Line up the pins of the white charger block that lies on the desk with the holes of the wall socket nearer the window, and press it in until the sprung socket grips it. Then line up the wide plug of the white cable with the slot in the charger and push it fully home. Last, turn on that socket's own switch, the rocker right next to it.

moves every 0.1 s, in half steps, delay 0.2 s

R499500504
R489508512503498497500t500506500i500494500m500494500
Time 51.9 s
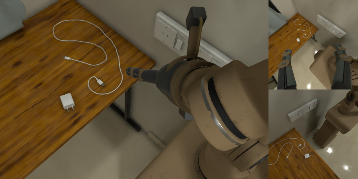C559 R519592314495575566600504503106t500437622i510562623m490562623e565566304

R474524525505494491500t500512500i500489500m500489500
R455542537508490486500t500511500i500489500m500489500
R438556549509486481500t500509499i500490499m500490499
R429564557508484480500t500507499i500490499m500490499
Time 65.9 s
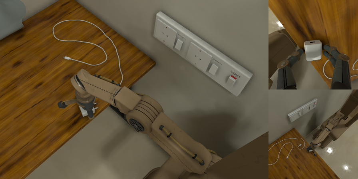C559 R468727369493599515460484590051t500467622i510533623m490532623e514660330

Rt500505500i500495500m500495500
Rt500505500i500495500m500495500
Rt500505500i500495500m500495500
Rt500501500i500499500m500499500
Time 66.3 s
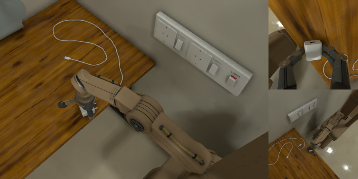C559 R468727369493599514460484590039t500473622i510527623m490526623e514660330

Rt500510497i500493498m500492498
Rt500519494i500486496m500485496
Rt500524491i500481494m500481494
hold
Rt500524491i500481494m500480494
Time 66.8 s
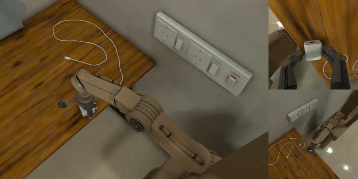C559 R468727369493599514460484590035t500475622i510525623m490525623e514660330

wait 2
R501492501500488500500
R501486501500476500500
R501490501500462500500
R501494501500452500500
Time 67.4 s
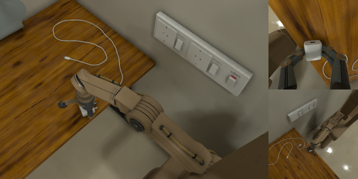C559 R468726369493599514454484588034t500475622i510524623m490524623e515659330

R503496503500448500500
R503500503500446500500
R501500501497444500500
R501500501497444500500
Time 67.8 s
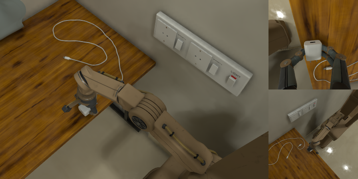C559 R468725369488599511426484566034t500475622i510524623m490524623e516658331

R502500504500444500500
R502498504501446501500
R501500501500448500500
R501504501500452500500
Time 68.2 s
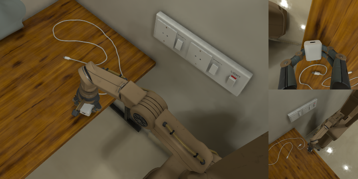C559 R468725369485599504406484529034t500475622i510524623m490524623e517660333

R501508501500464500500
R501510501500478500500
R501508501500490500500
hold
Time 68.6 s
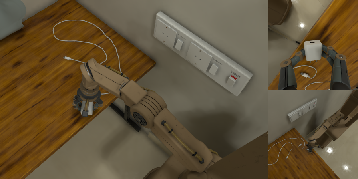C559 R468726369484599499401484498034t500475622i510524623m490524623e517663335

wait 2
Rt500513497i500490498m500490498
Rt500501500i500499500m500499500
Rt500499500i500501500m500501500
Rt500499500i500502500m500502500
Rt500499500i500502500m500502500
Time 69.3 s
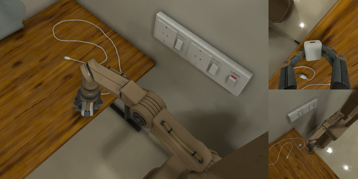C559 R468727369484599499401484496037t500474622i510525623m490525623e517663335

Rt500498500i500502500m500502500
Rt500495500i500504500m500505500
Rm500504500
Ri500503500
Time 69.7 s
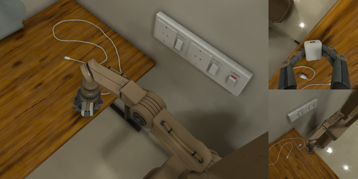C559 R468727369484599499401484496041t500472622i510528623m490528623e517663335

hold
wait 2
R504476501t500495500i500506500m500506500
R509452502500498500500t500494500
R517440497502488491500
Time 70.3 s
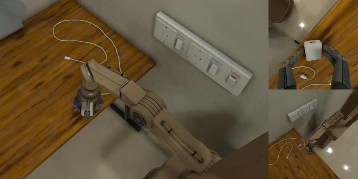C559 R468726369485599499401484496049t500468622i510531623m490531623e517662335

R526444489505478483500
R532478480509466473500
R535512477511454464500
R535524477511448461500
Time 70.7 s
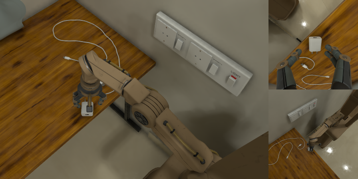C559 R472714367493600501402493484059t500463622i510536623m490536623e517658332

R535522480510448460500
R533516482510448460500
R532512486510448460500
R528508490508448461500
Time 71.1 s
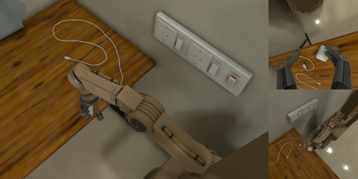C559 R480719363520597512418523448060t500462622i510536623m490537623e513657326

R524504492507448460500
R521500495507448460500
R517498497507448460500
R513496498507450460500
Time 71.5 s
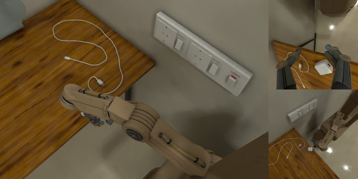C559 R486720361539587531455547424060t500462622i510536623m490537623e511657321

R508494500507450460500
R504492498508450459500
R499490499508450459500
R493490499507450457500
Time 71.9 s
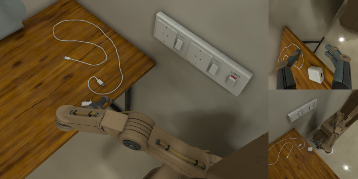C559 R489719361547571553504558419060t500462622i510536623m490537623e508657315

R489490498507452457500
R484490494508452459500
R478488491510452457500
R474488490512452457500
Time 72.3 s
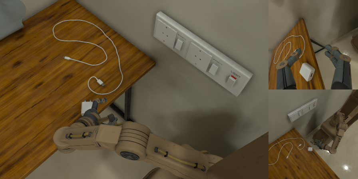C559 R486716361543552574551553433060t500462622i510536623m490537623e506658309

R471492487512452457500
R467492483512454457500
R462492479512454457500
R462494476514456458500
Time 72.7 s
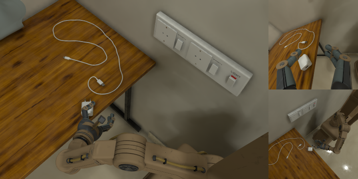C559 R480713358526532591586534463060t500462622i510536623m490537623e505659303

R464496475516458463500
R469498477512466470500
R477500481509476478500
R488500489505488488500
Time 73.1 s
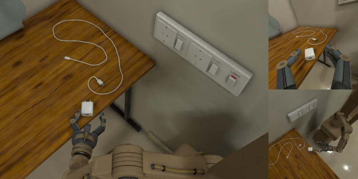C559 R471712352502517598600508496060t500462622i510536623m490537623e504661297

hold
hold
hold
R501514514
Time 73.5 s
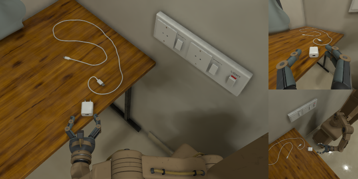C559 R469712350496514599600500504060t500462622i510536623m490537623e504661296

R500532527
R499548537
R500558544
R499552545
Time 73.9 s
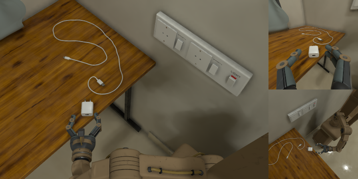C559 R468718355496514599600500504060t500462622i510536623m490537623e502667299

R499540543
R500526535
R500512527
R501504514
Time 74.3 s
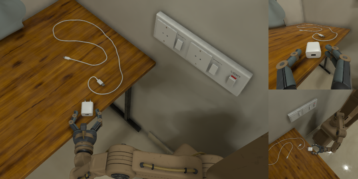C559 R468727364496514599600500504060t500462622i510536623m490537623e500675305

hold
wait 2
Rt500505500i500495500m500495500
hold
Rt500505500i500495500m500495500
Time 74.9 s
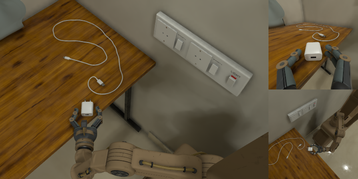C559 R468728366496514599600500504060t500462622i510536623m490536623e500676306

Rt500505500i500495500m500495500
Rt500505500i500495500m500495500
Rt500505500i500495500m500495500
Rt500505500i500495500m500495500
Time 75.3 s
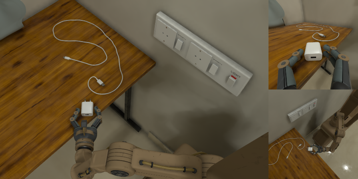C559 R468728366496514599600500504047t500469622i510530623m490530623e500676306

Rt500505500i500495500m500495500
Rt500505500i500495500m500495500
Rt500501500i500499500m500499500
Rt500510497i500493498m500493498
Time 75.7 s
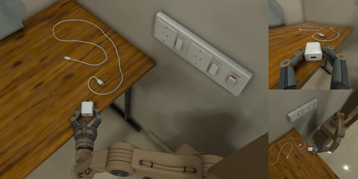C559 R468728366496514599600500504037t500474623i510525623m490525624e500676306

Rt500519493i500486496m500486496
Rt500525490i500482494m500481494
hold
Ri500481494m500480494
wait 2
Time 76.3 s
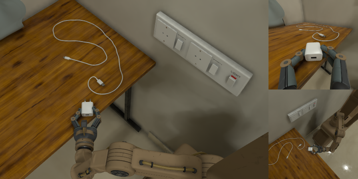C559 R468728366496514599600500504034t500476622i510524623m490524623e500676306

R501476501
R503450503500500503500
R507424507502504513500
R516412512502510527500
R526430519506516544500
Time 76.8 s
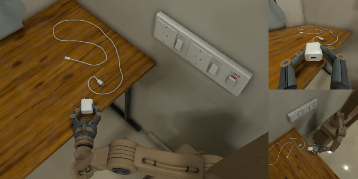C559 R468718366496514599600504503034t500476621i510524623m490524623e502667306

R533458523509520555500
R535474524511522559500
R535480524511520562500
R536482525514520562500
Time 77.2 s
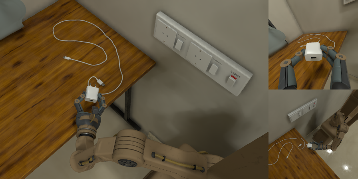C559 R475706371505509599590542491034t500476621i510524623m490524623e505660309

R536482525515520560500
R535480524515518560500
R535480524518518560500
R536482525519518559500
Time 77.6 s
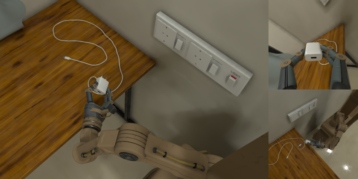C559 R483702376516504599559579487034t500476621i510524623m490524623e507658312

R536482525521516560500
R536482525522516559500
R536482525523514557500
R535480524526514557500
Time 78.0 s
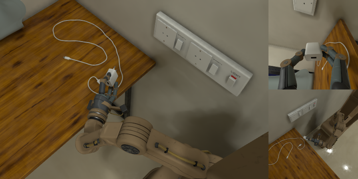C559 R491698381528499596517599496034t500476621i510524623m490524623e508658316

R535480524528514558500
R535482527529514557500
R535482527530512555500
R536480525532512554500
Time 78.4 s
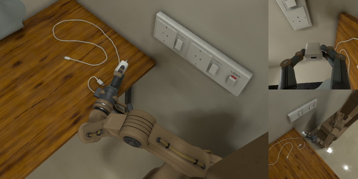C559 R499693387540494592473595517034t500476621i510524623m490524623e510658320

R536480525535512554500
R535482524535510554500
R535482524536510552500
R536480525537510551500
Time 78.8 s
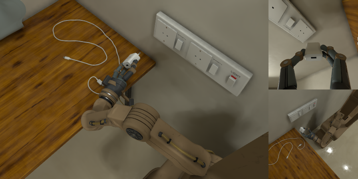C559 R507689392551491586441568542034t500476621i510524623m490524623e512658325

R536482525539510549500
R535482524540510545500
R532484524538508541500
R526486519531506534500
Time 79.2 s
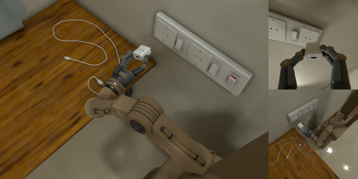C559 R515685397562487578427527562034t500476621i510524623m490524623e515659329

R518490513524504525500
R509494508513502512500
hold
hold
